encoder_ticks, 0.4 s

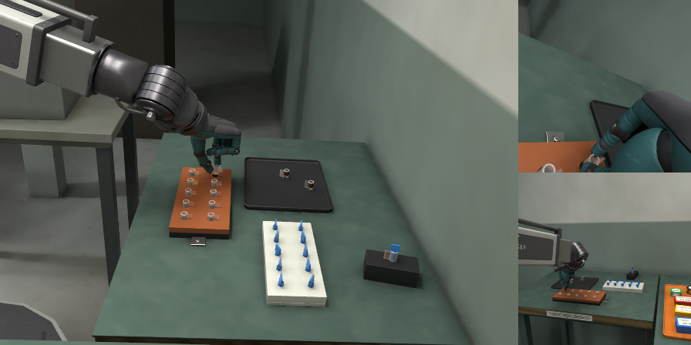R joints 23 74 59 47 -54 -80, 638 -111 48, 15 6 -99, 81 56 15, 0, tips 22 36 123, 22 59 122, 6 29 74, -8 26 66, -19 29 67. Torso joints 679. Base. Camera 449 -970 495, 27 84 -46, 96 -28 7
2304,2887,59,2580,1433,1141,0,22,36,123,22,59,122,6,29,74,-8,26,66,-19,29,67,679,0,0,2048

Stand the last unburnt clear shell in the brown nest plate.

2298,2895,75,2531,1391,1208,0,23,43,121,21,54,121,6,29,74,-9,26,69,-16,29,65,679,0,0,2048
